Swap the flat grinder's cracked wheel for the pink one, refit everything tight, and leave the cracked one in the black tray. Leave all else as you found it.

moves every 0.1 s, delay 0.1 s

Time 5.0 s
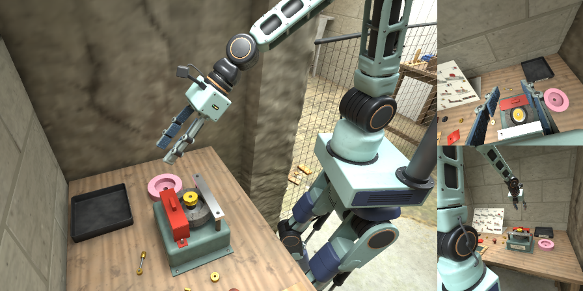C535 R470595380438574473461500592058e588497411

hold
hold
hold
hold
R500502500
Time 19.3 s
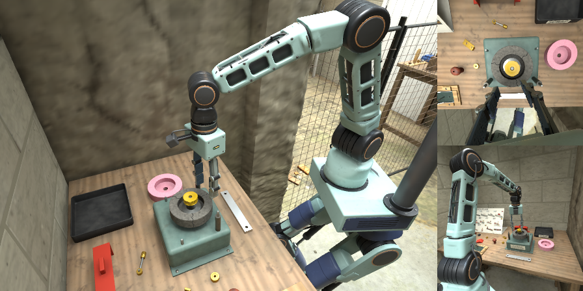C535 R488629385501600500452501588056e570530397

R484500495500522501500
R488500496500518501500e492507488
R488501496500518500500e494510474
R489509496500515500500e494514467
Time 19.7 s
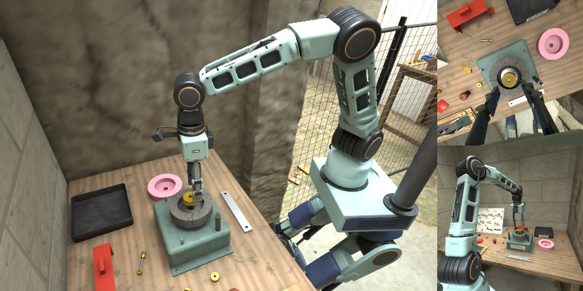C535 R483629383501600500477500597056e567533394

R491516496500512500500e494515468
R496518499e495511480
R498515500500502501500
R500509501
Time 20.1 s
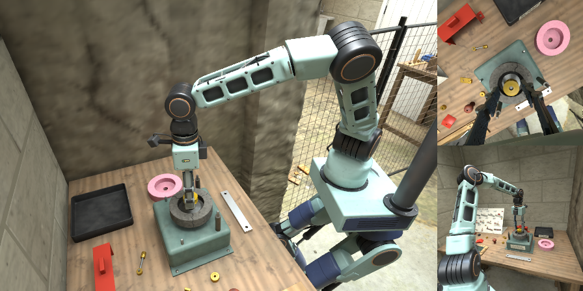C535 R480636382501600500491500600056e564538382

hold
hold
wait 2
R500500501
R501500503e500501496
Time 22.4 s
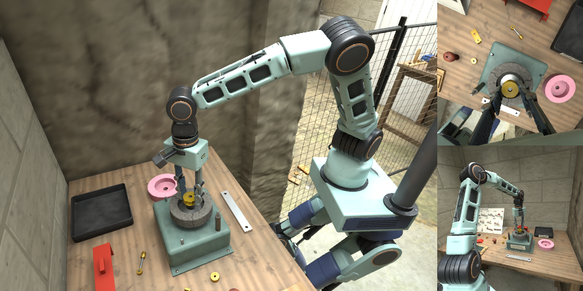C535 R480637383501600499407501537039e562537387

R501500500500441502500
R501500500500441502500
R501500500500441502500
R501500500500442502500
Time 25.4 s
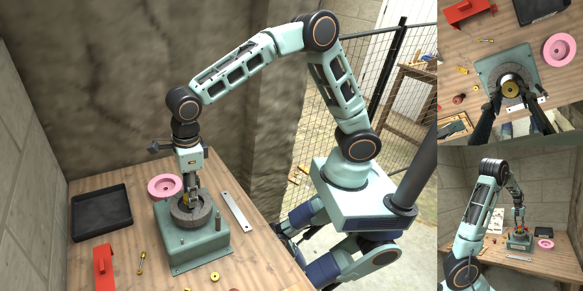C535 R480637383500600500467500594039e555536416

hold
R500500500500500500511
hold
hold
hold
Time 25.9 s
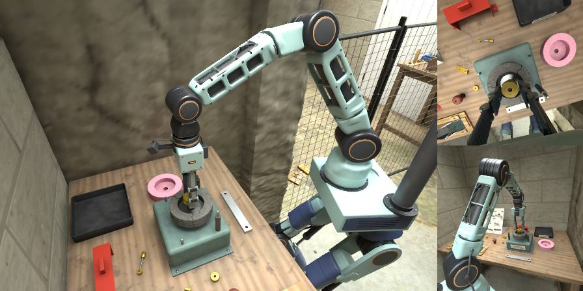C535 R480637383500600500467500594049e555536416

R500500500500502500500
R501500500499520500500
R502500500499543500500
R502500500500555500500
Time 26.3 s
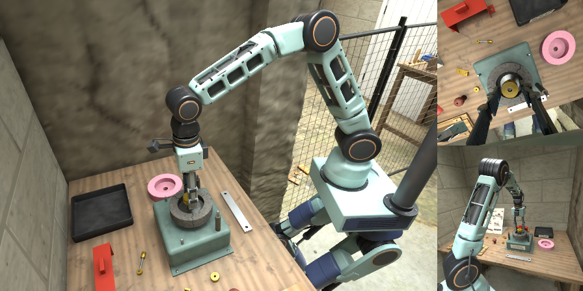C535 R480637383500600500478500598050e555536416

R500499500500557499500
R500500500499557499500
R500500500500557500500
R500500500500557500500
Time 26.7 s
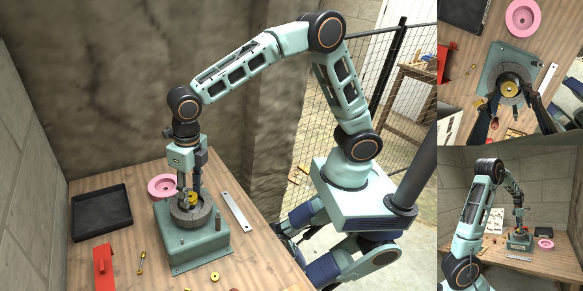C535 R480637383500600499559500581050e557535412

R500500500500557499500
R500500500500557499500
R500500499500557500500
R500500500500558500500
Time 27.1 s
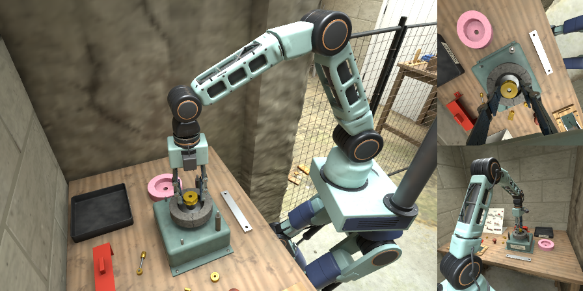C535 R480637383501600500600499509050e558535407

R500500500499558499500
R500500500499557499500
R500500500500557499500
R500500500500557500500
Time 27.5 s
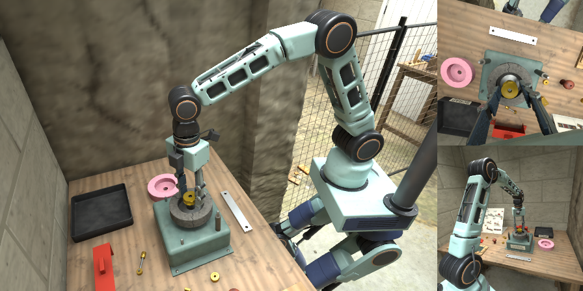C535 R480637383501600499571499430050e560534404

R500500500500558500500
R500500500500558499500
R500500500500557499500
R500500500500558500500
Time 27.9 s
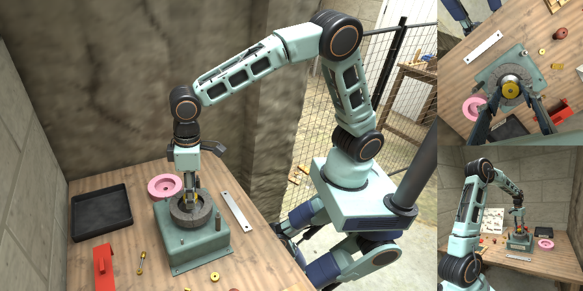C535 R480637383500600500493500400050e561534399

R500500500499557500500e504501487
R500500500499558500500
R500500500500557499500
R500500501500557499500
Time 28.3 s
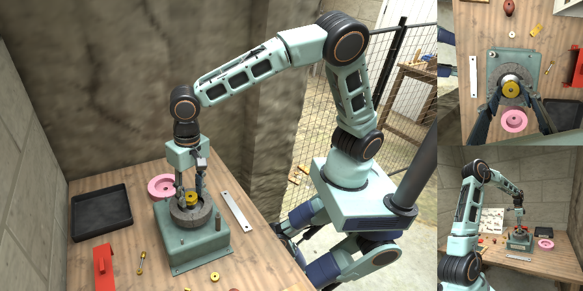C535 R480637383500600499419500441050e562535394

R500501500500556499500
R500500500500557500500
R500500500500557500500
R500500500499558499500
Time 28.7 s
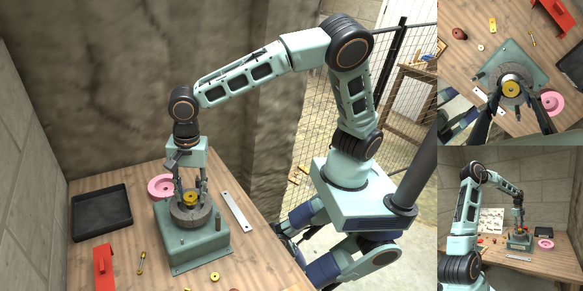C535 R480637383500600500402500522050e563536390

R500501500499558499500
R500500500500557499500
R500500500500555499500
R499500500500537500500
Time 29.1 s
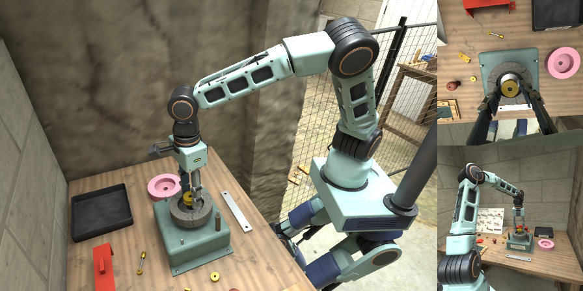C535 R480637383501600499454501589050e563537384

R500500500500515500500
hold
hold
R500500500501500500478
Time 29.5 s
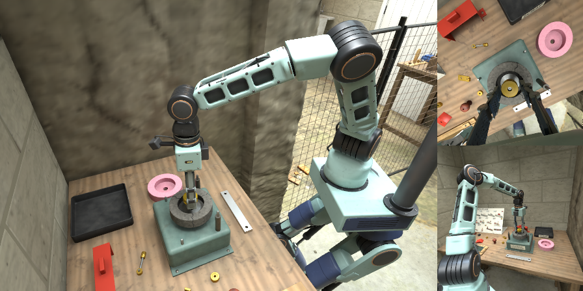C535 R480637383500600499486501599050e564538382

hold
hold
hold
hold
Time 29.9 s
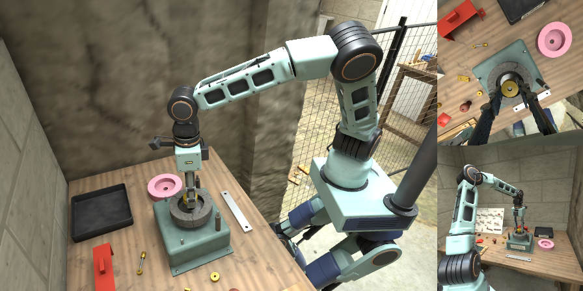C535 R480637383500600500486500599041e564538382

hold
R500500500500498500500
R500500500500480500500
R500500500500458500500
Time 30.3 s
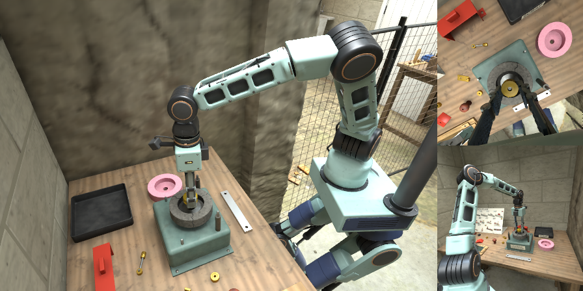C535 R480637383500600500485500599040e564538382

R500500500500446501500
R500500500500442501500
R500500499500443501500
R500500499500443501500
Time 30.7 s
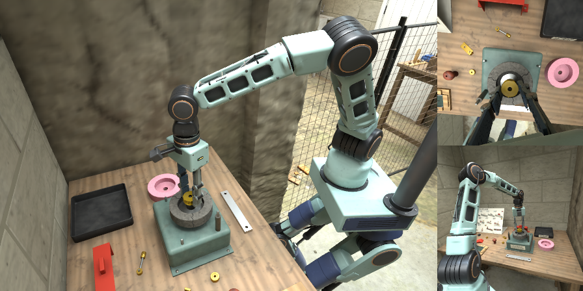C535 R480637383500600500423501563040e563537387

R501500499500443501500
R501500498500442501500
R502500498500443501500
R502500498500443502500
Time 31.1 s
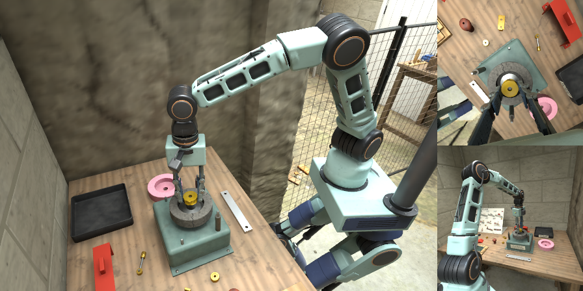C535 R480637383501600500401501483040e561536393

R503500498500442502500
R503500499499442501500
R503500499499442500500
R503500499499442500500
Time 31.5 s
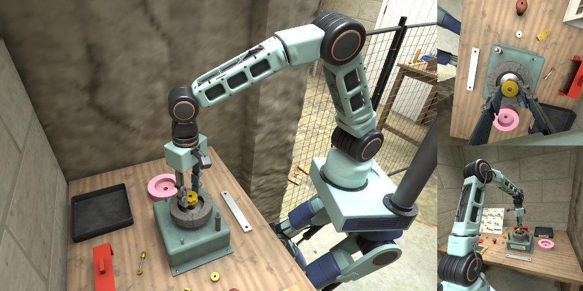C535 R479637383500600501449500414040e561535397

R504500499500442500500
R504500500500443500500
R503500500500443499500
R503500501501443499500
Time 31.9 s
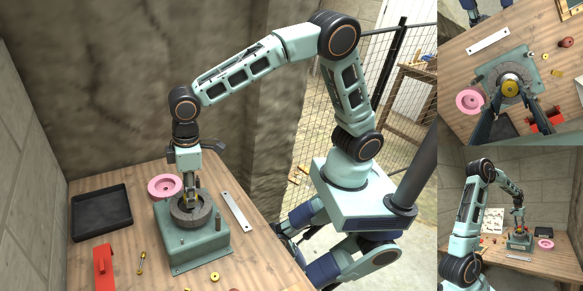C535 R479637382499600500532500405040e560534402

R503500501501442500500e499500506
R503500501501443500500
R503500501501442500500
R502500501501442501500
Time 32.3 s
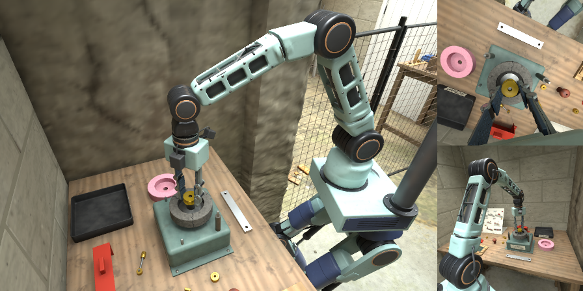C535 R479636382500600499593499462040e559535405

R502500502501443501500
R501500502501443501500
R501500501501442502500
R501500501500443502500
